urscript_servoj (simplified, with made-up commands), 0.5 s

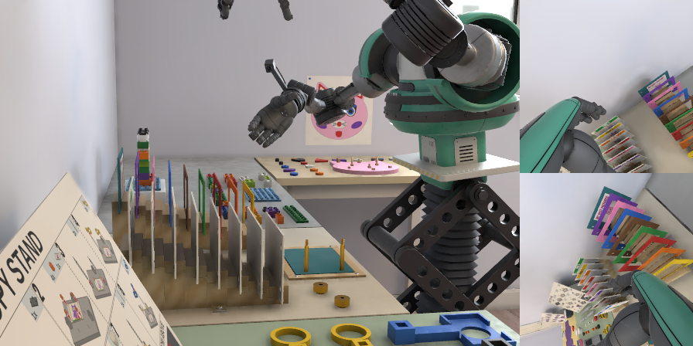R joints 40 58 -49 138 45 -31 148, 412 21 289, 8 99 11, 76 1 -65, 96, tips 15 -12 123, 21 106 124, 4 106 125, -13 107 122, -28 104 102. L joints 106 47 -51 104 75 -111 47, 480 195 485, 0 0 -100, -100 0 0, 96, tips 15 12 123, 21 -106 124, 4 -106 125, -13 -107 122, -28 -104 102. Torso joints 245. Base. Camera 664 1334 391, -17 -97 -17, -99 17 1
right: servoj([0.7047, 1.0193, -0.8630, 2.4158, 0.7790, -0.5470, 2.5786])
right: rq_move(0)
right: set_thumb([0.015, -0.012, 0.123])
right: set_index([0.021, 0.106, 0.124])
right: set_middle([0.004, 0.106, 0.125])
right: set_ring([-0.013, 0.107, 0.122])
right: set_little([-0.028, 0.104, 0.102])
left: servoj([1.8426, 0.8167, -0.8858, 1.8106, 1.3004, -1.9338, 0.8289])
left: rq_move(0)
left: set_thumb([0.015, 0.012, 0.123])
left: set_index([0.021, -0.106, 0.124])
left: set_middle([0.004, -0.106, 0.125])
left: set_ring([-0.013, -0.107, 0.122])
left: set_little([-0.028, -0.104, 0.102])
set_torso([0.245])
set_base([0.000, 0.000, 0.0000])

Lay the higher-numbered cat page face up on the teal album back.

right: servoj([0.6707, 0.9696, -0.8803, 2.3976, 0.7090, -0.5549, 2.5819])
right: rq_move(76)
right: set_thumb([0.015, 0.007, 0.124])
right: set_index([0.021, 0.087, 0.126])
right: set_middle([0.004, 0.087, 0.125])
right: set_ring([-0.012, 0.087, 0.122])
right: set_little([-0.027, 0.092, 0.109])
left: servoj([1.7591, 0.9646, -0.9552, 1.8714, 1.2770, -1.7498, 0.7767])
left: rq_move(76)
left: set_thumb([0.015, -0.007, 0.124])
left: set_index([0.021, -0.087, 0.126])
left: set_middle([0.004, -0.087, 0.125])
left: set_ring([-0.012, -0.087, 0.122])
left: set_little([-0.027, -0.092, 0.109])
